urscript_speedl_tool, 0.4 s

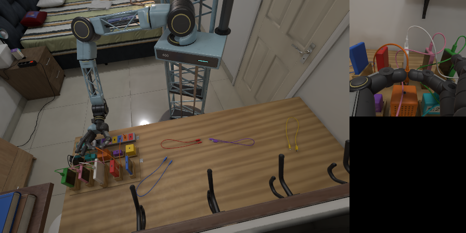R -482 869 408, 16 10 -98, -99 -2 -17, 1, tips 0 -14 157, 30 96 176, 0 10 160, -30 96 175. Camera 1016, -3 81 58, 100 4 0

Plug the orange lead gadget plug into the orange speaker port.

speedl(in_tool([-0.002, 0.001, 0.000, 0.00, -0.01, 0.00]), a=5)
rq_move(255)
set_thumb([0.000, 0.000, 0.000])
set_index([0.000, 0.000, 0.000])
set_middle([0.000, 0.000, 0.000])
set_ring([0.000, 0.000, 0.000])
